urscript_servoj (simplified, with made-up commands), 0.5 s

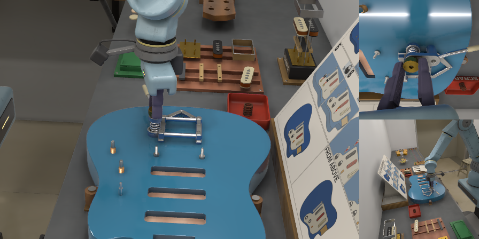R joints -12 27 -12 120 -1 40 -28, 482 19 98, -1 0 -100, -21 98 0, 22. Torso joints 525. Base. Camera 525 -871 583, 0 87 -50, 100 2 4
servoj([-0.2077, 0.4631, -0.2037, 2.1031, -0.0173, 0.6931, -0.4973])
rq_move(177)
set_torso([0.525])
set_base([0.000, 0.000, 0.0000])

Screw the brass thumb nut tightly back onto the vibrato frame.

servoj([-0.4592, 0.5317, -0.5461, 2.0680, 0.2408, 0.7654, 0.3759])
rq_move(207)
set_base([0.000, 0.000, 0.0001])
